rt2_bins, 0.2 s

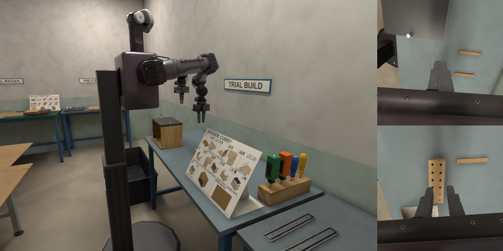R 486 61 258, 0 1 -100, 100 -1 0, 22. L 444 288 368, 0 1 -100, 100 0 0, 0. Base. Camera -191 -1067 556, 44 86 -24, 89 -46 0

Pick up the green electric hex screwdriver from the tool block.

0 128 128 128 128 128 128 203 128 128 128 128 128 128 255 126 114 122
